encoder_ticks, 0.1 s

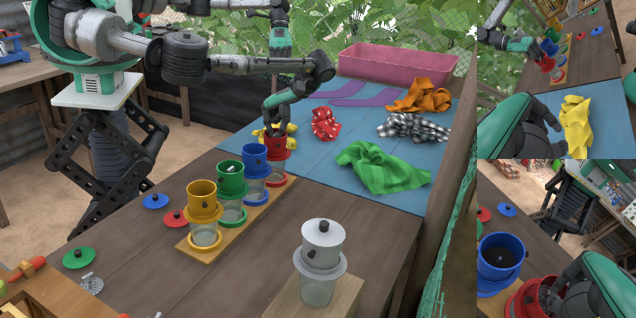R joints 83 25 -87 51 111 -106 -128, 505 -175 162, 0 -1 -100, -92 39 0, 0, tips 14 37 124, 16 55 126, 6 44 69, -10 40 61, -21 40 56. L joints 73 52 -67 85 110 -77 -63, 507 196 221, 0 0 -100, 0 100 0, 5, tips 15 -32 124, 15 -61 125, 6 -44 74, -10 -40 66, -21 -39 60. Torso joints 296. Base. Camera 470 -1146 649, -6 86 -51, 100 6 -1
2994,2332,1054,2629,3316,837,587,0,14,37,124,16,55,126,6,44,69,-10,40,61,-21,40,56,2880,2643,1285,3010,3294,1174,1327,5,15,-32,124,15,-61,125,6,-44,74,-10,-40,66,-21,-39,60,296,0,0,2048

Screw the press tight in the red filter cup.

2968,2398,1094,2696,3345,922,755,0,16,50,120,18,42,122,6,44,66,-10,40,60,-21,40,54,2881,2641,1284,3010,3293,1174,1328,5,15,-33,124,15,-62,125,6,-44,74,-10,-40,66,-21,-39,60,296,0,0,2048
